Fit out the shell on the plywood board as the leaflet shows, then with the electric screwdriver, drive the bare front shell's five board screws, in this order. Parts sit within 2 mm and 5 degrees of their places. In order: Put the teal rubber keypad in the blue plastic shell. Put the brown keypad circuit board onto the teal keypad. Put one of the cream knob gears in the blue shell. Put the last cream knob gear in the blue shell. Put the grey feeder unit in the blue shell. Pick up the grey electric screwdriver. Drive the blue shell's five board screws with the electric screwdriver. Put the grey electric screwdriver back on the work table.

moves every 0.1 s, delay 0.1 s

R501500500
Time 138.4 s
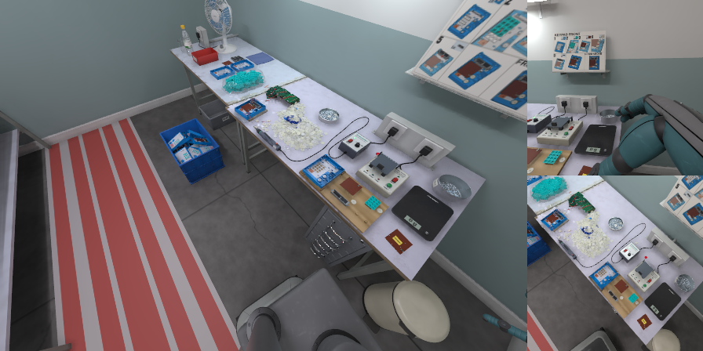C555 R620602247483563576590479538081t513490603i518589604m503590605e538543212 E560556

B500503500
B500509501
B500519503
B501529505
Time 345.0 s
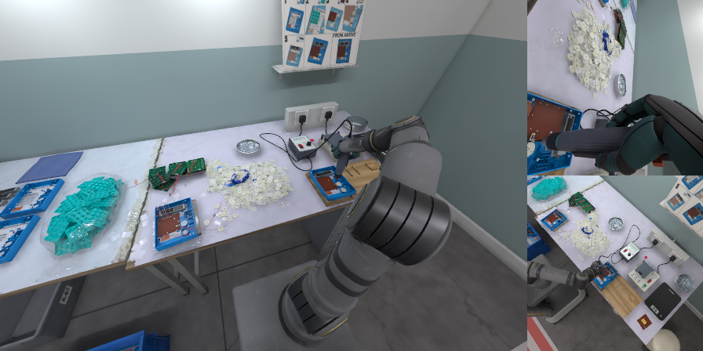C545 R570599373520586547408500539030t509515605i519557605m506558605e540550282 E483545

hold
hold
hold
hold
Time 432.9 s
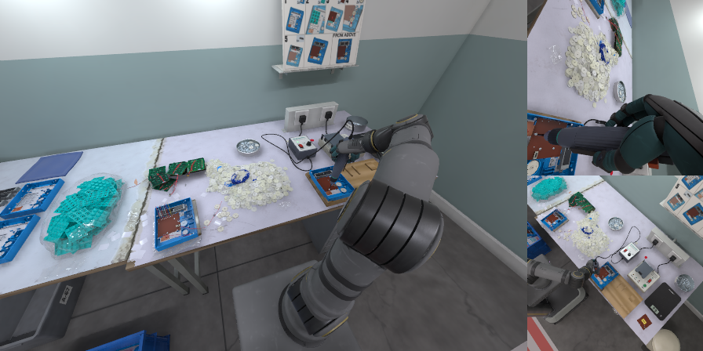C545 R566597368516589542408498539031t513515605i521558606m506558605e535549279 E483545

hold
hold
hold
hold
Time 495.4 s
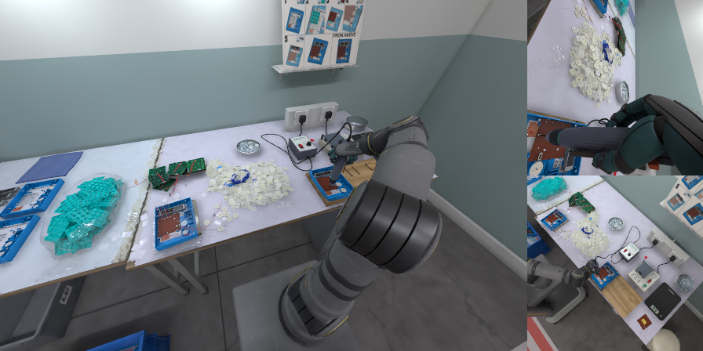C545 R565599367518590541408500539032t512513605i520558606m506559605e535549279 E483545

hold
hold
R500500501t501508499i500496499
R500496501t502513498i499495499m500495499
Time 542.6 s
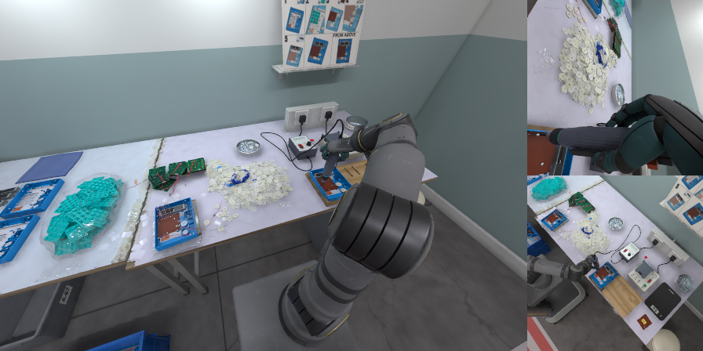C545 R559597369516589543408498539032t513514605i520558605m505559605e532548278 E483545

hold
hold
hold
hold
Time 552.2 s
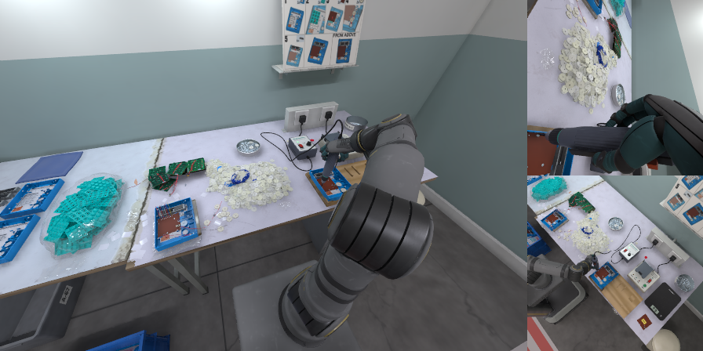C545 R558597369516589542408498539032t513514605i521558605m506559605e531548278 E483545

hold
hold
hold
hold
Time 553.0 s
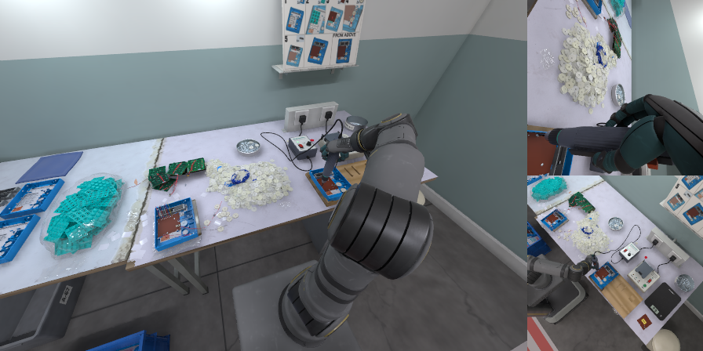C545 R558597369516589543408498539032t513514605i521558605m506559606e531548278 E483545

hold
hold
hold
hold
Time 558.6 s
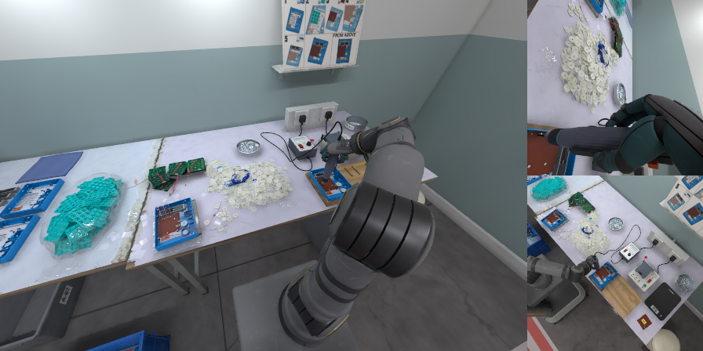C545 R559599370516589542408498539031t512514605i521558605m505559606e532548278 E483545

R499498501
R499496501
R499494501
R500493500
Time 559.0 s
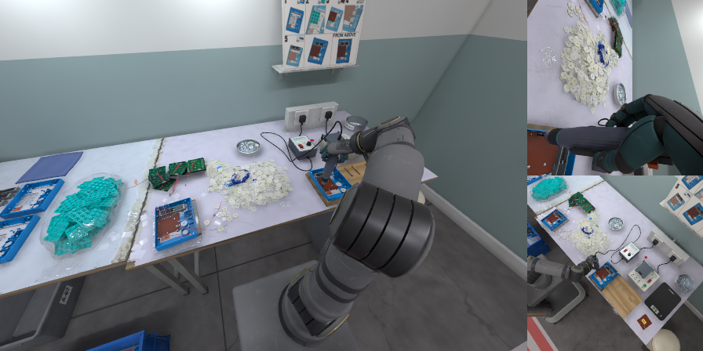C545 R559599370516589542408498539031t513514605i521558605m505559606e532548278 E483545

R500493500t502516497m500492497
R500494500
hold
hold
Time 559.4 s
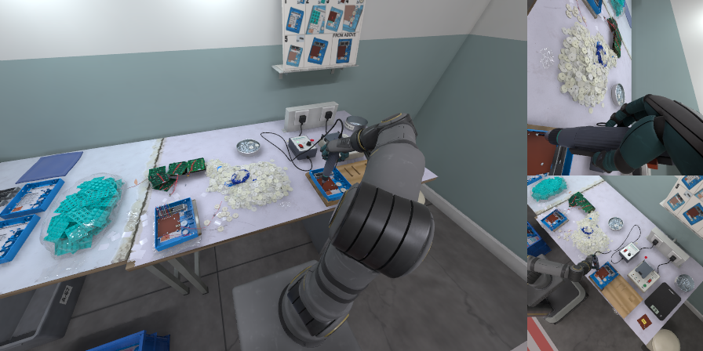C545 R559597370516589542408498539031t513514605i521558605m505558606e532548278 E483545

hold
hold
hold
hold
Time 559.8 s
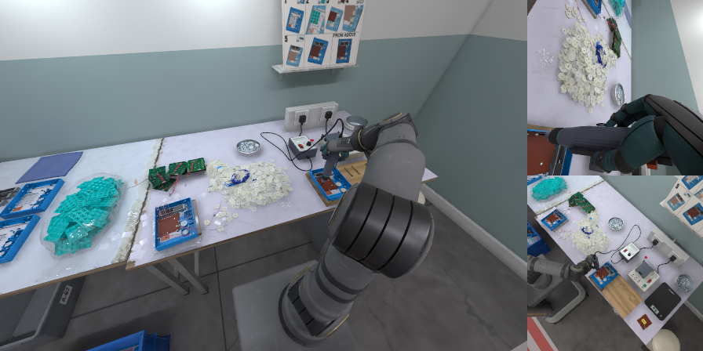C545 R559597370516589543408498539031t514514605i521558605m505558606e532548278 E483545

hold
hold
hold
Rt500516497
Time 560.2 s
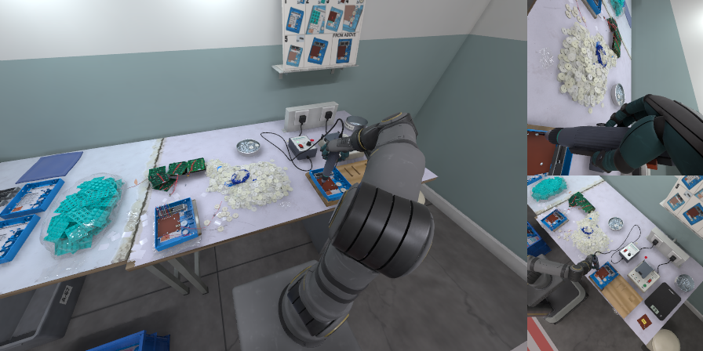C545 R559597370516589543408498539031t514514605i521558605m505558606e532548278 E483545

hold
hold
hold
R502498500501500501500
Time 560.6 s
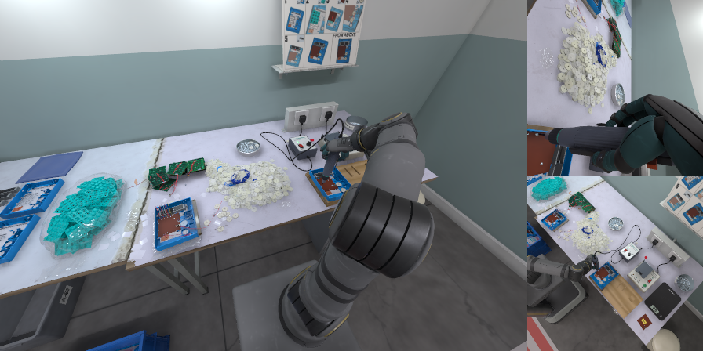C545 R559597370516589543408498539031t513514605i521558605m505558606e532548278 E483545

R503498500
R505499499501500502500
R504499499500500502500
R503499499500500502500
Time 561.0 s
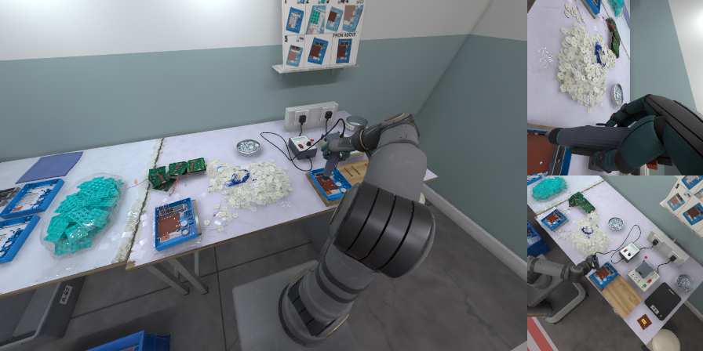C545 R559596370515589543408497539031t513514605i521558605m505558606e532548278 E483545

hold
hold
hold
hold
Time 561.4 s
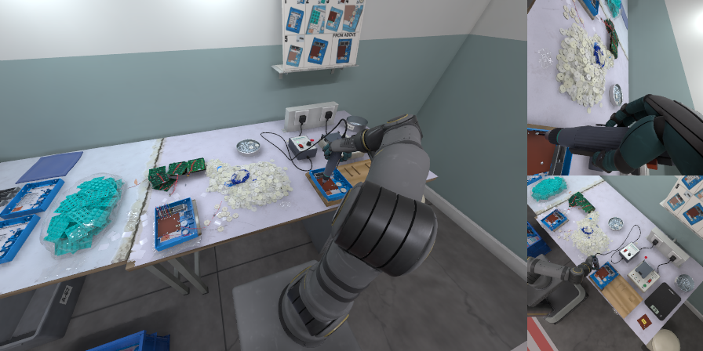C545 R560597369514589543408495539031t513514605i521558605m505558606e533548279 E483545

hold
hold
hold
hold
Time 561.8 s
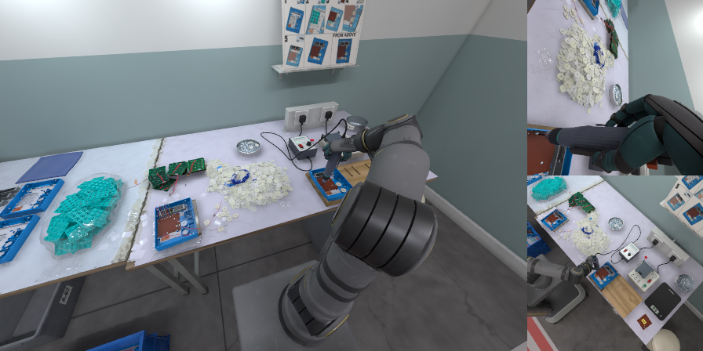C545 R560597369514589543408495539031t513514605i521558605m505558606e533548279 E483545

hold
hold
hold
Rt499516497
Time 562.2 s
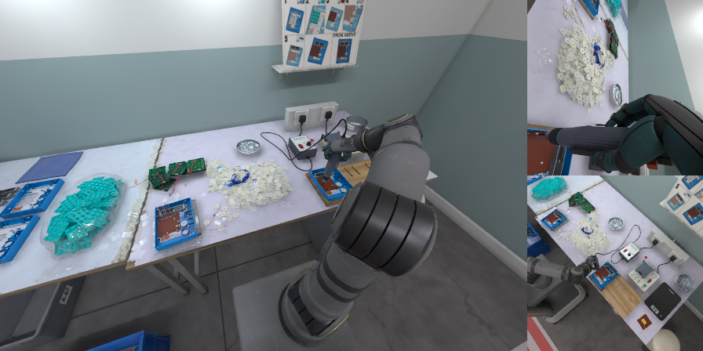C545 R560596369514589543408495539031t513514605i521558605m505558606e533548279 E483545

hold
R499500501
R498501501
hold
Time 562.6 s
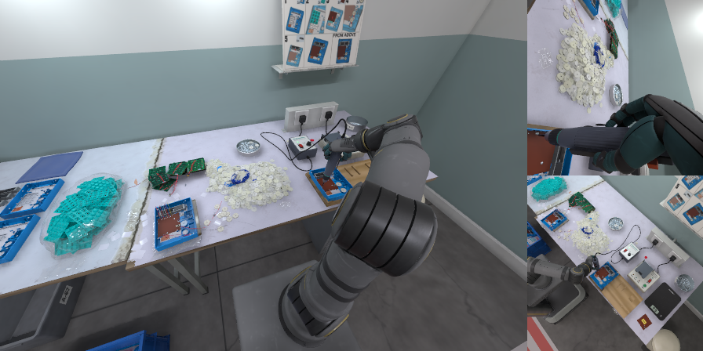C545 R560597369514589543408495539031t512514605i521558605m505558606e533548279 E483545

hold
R500500500
hold
hold
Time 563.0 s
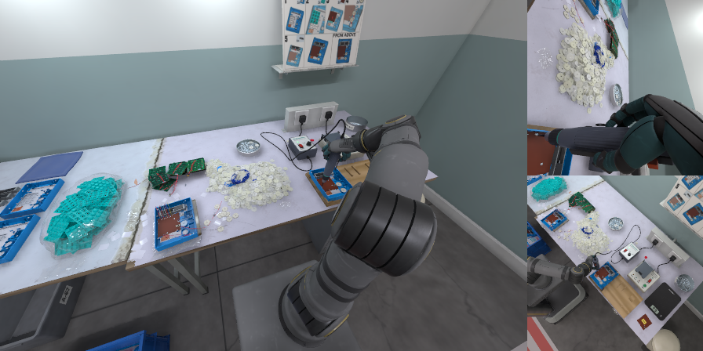C545 R560597370514589543408495539031t512514605i521558605m505558606e533548279 E483545

hold
hold
hold
hold
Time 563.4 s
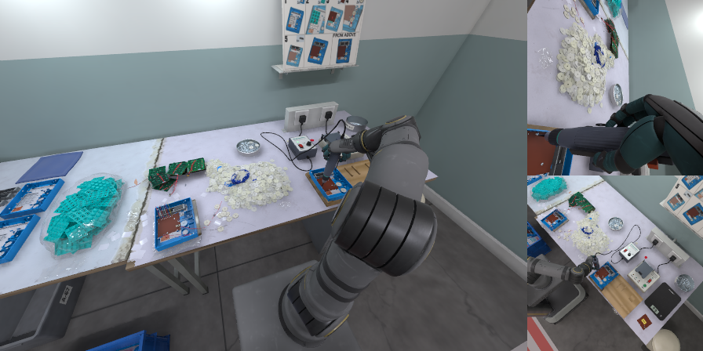C545 R560597370514589543408495539031t512514605i521558605m505558606e533548279 E483545

hold
hold
R499499500t501516497i498491498
hold
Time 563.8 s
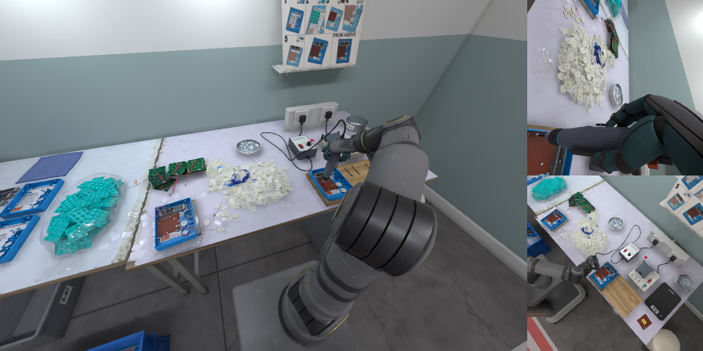C545 R560597370514589543408495539031t512514605i521558605m505558606e533548279 E483545

hold
hold
hold
hold
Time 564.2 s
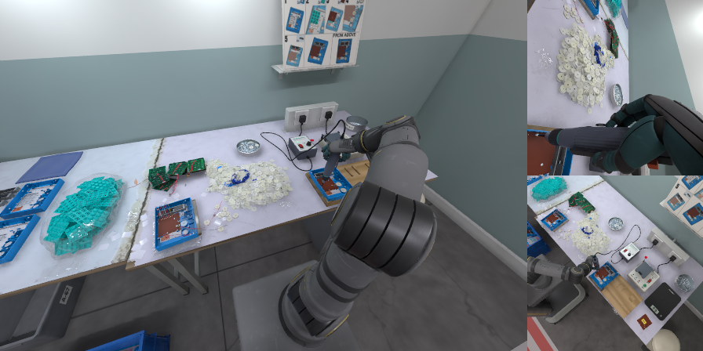C545 R559597369514589543408495539031t513514605i520558606m505558606e533548278 E483545

hold
hold
R499498500
hold
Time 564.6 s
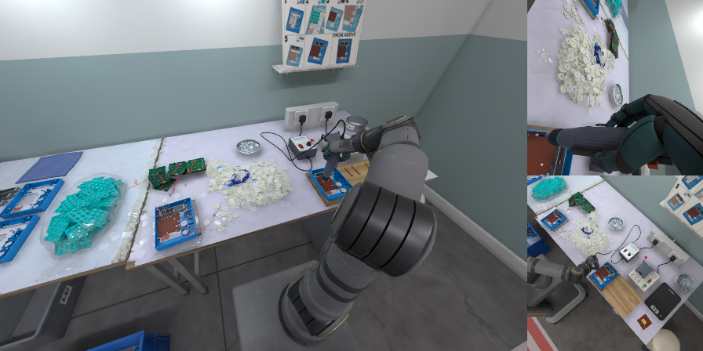C545 R559597369514589543408495539031t513514605i520558606m505558606e533548278 E483545

hold
hold
hold
hold
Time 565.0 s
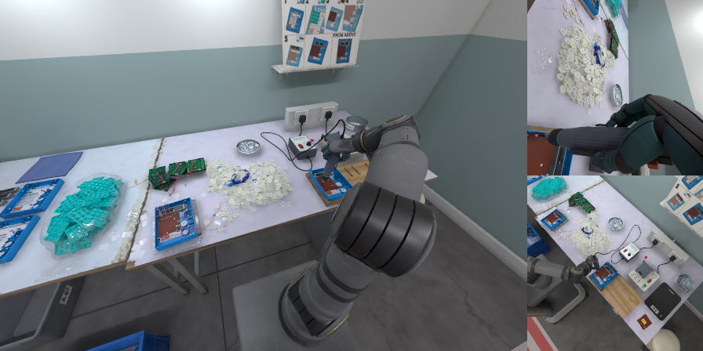C545 R559597369514589543408495539031t513514605i520558606m505558606e532548278 E483545

hold
hold
hold
R500500500
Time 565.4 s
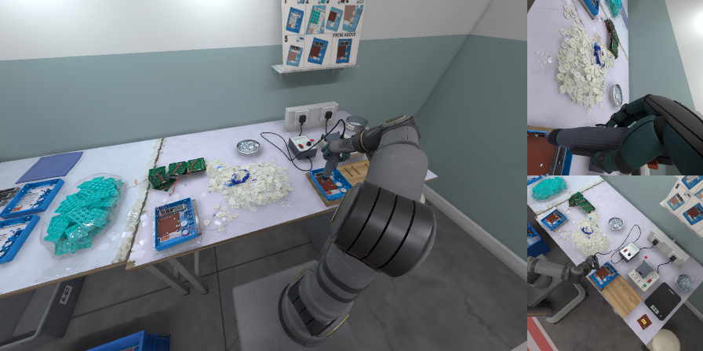C545 R559597369514589543408495539031t513514605i520558606m505558606e532548278 E483545

hold
R500501500
R500501501
R500501501
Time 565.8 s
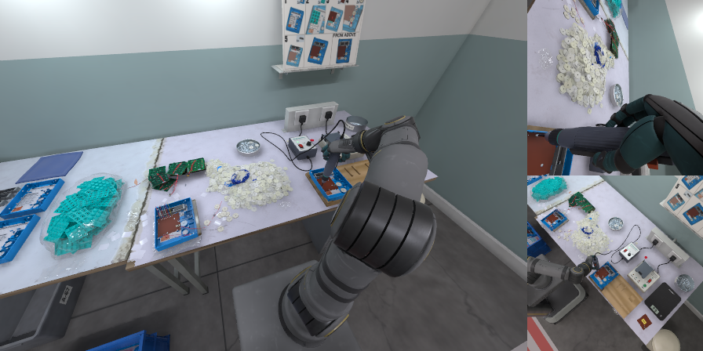C545 R559597369514589543408495539031t513514605i520558606m505558606e532548278 E483545

R500501501
R500501500
R500502500
R500502500t503516497i498492498
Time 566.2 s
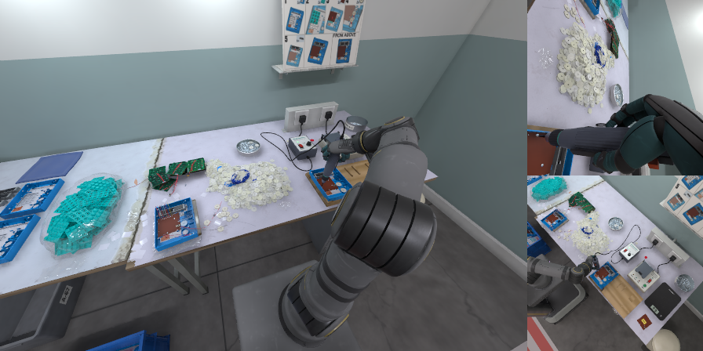C545 R559598370514589544408495539031t512514605i520558605m505558606e533548279 E483545

hold
R500502501
hold
R500501500
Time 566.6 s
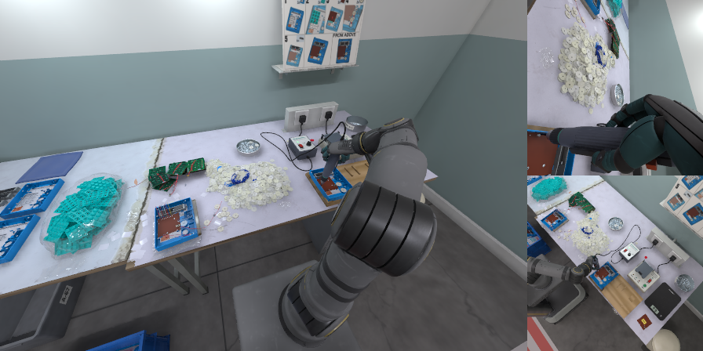C545 R559599369514589543408495539031t514514605i520558606m505558605e533548278 E483545

Rt499516497
R500500500
hold
hold
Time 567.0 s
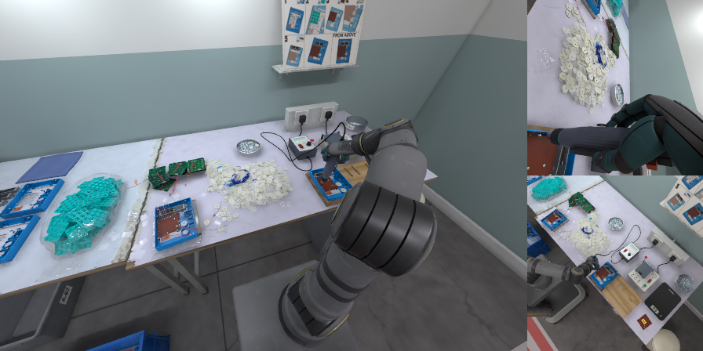C545 R559599369514589544408495539031t513514605i519558605m505558605e533548279 E483545

hold
hold
hold
hold
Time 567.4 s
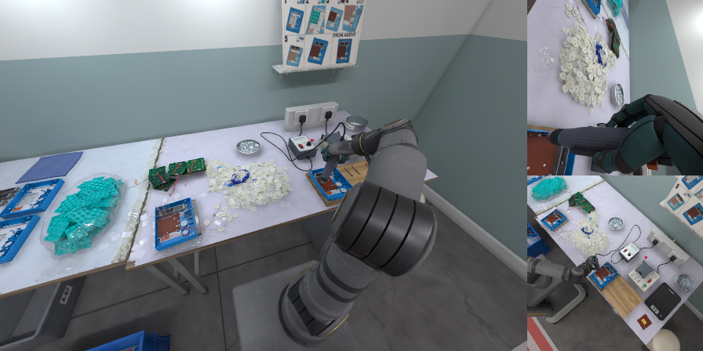C545 R559599369514589544408495539031t513514605i519558605m505558605e533548279 E483545

hold
hold
hold
hold
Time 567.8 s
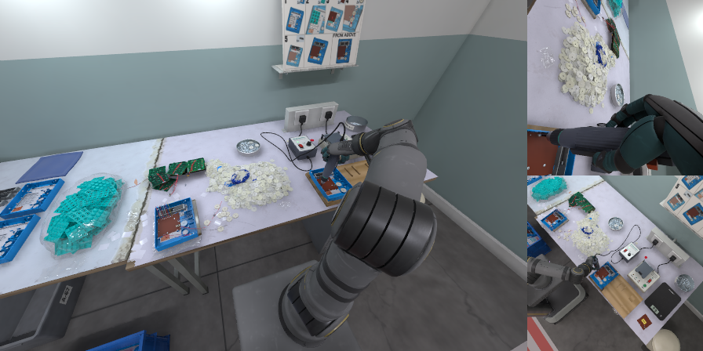C545 R559599369514589544408495539031t513514605i519558605m505558605e533548279 E483545

hold
hold
hold
hold
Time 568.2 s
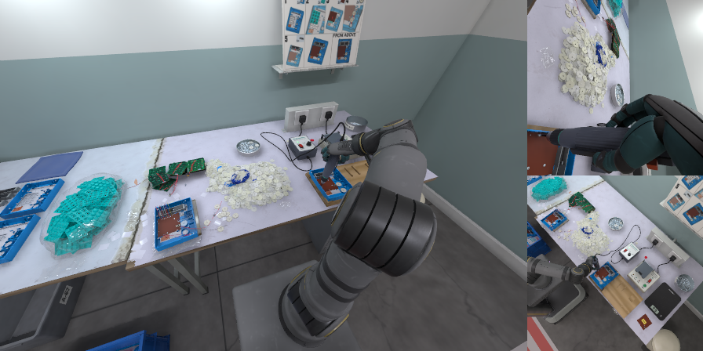C545 R559599369514589544408495539031t513514605i519558605m505558605e533548279 E483545

hold
hold
hold
R500498501
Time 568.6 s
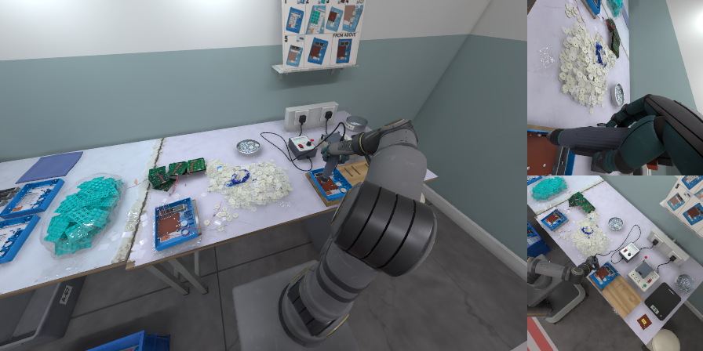C545 R559599369514589544408495539031t513514605i519558605m505558605e533548279 E483545

R500496501
R500495500
R500493500
R500493500
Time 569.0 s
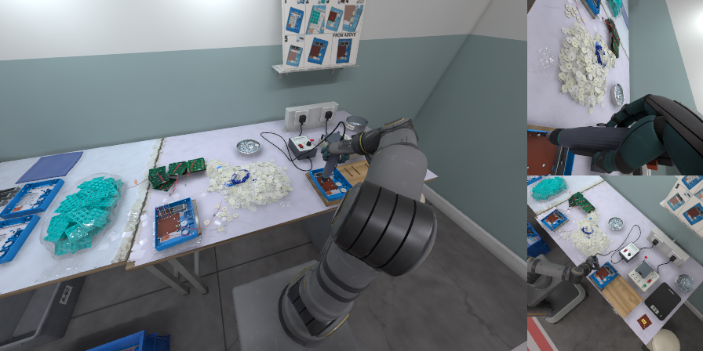C545 R559599370514589543408495539031t513514605i519558605m505558605e533548279 E483545

R500493500
hold
hold
hold
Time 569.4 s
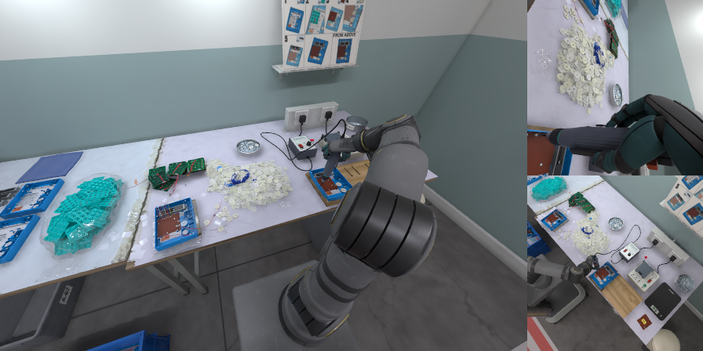C545 R559597369514589543408495539031t513514605i519558605m505558605e532548278 E483545

hold
hold
hold
hold
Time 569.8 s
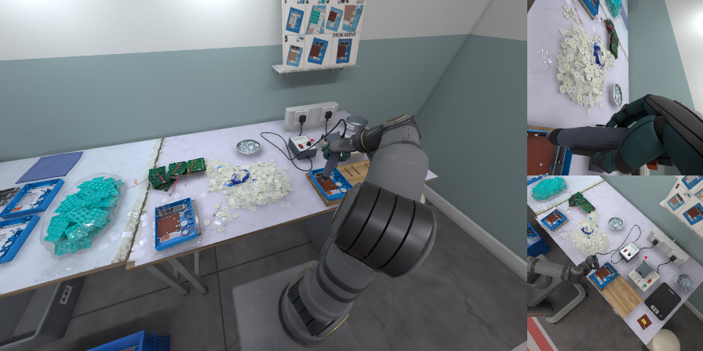C545 R559597369514589543408495539031t513514605i519558605m505558605e532548278 E483545

hold
Rt499516497i499492498
hold
hold
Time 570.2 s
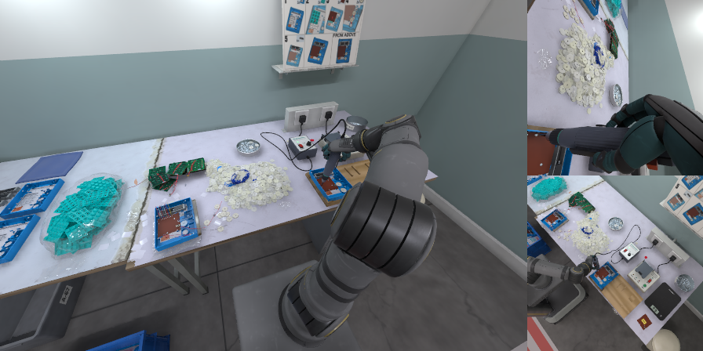C545 R559597369514589543408495539031t513514605i519558605m505558605e532548278 E483545

hold
hold
R499499501
R499499501499500499500
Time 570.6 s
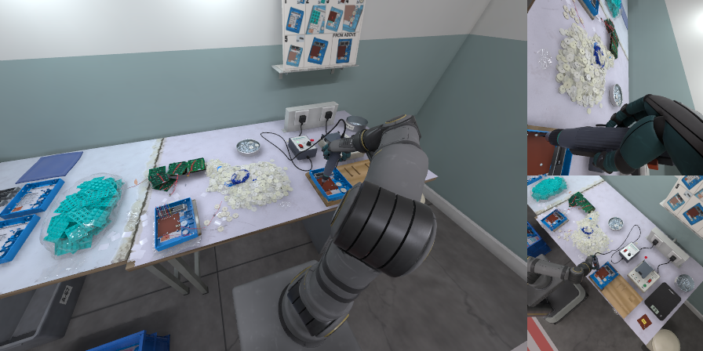C545 R559597369514589543408495539031t512514605i520558605m505558606e532548278 E483545

R498499500
R499498500498500499500
R499498500
hold
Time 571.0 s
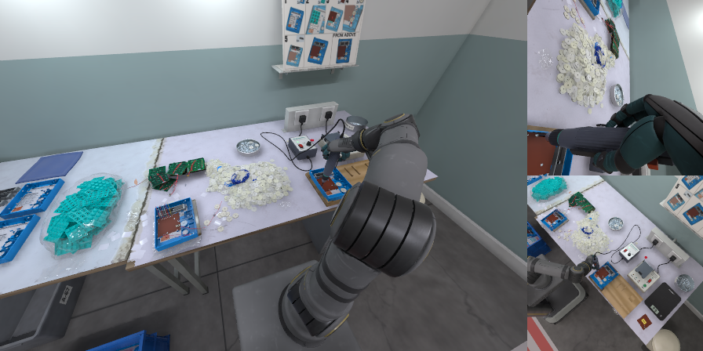C545 R559597369515589542408496539031t512514605i520558605m505558606e532548278 E483545

hold
R500499500
hold
hold
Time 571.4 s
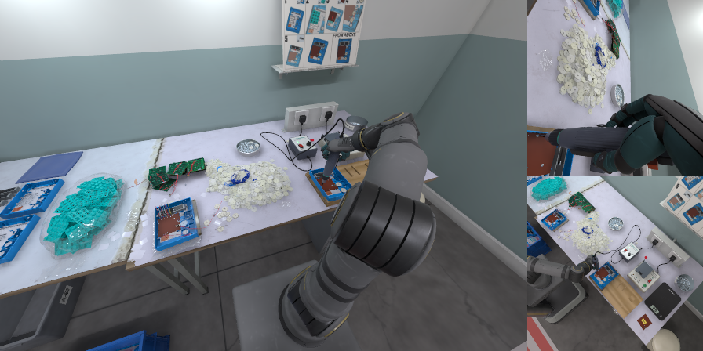C545 R559597369515590542408497539031t512514605i520558605m505558606e532548279 E483545

hold
hold
hold
hold
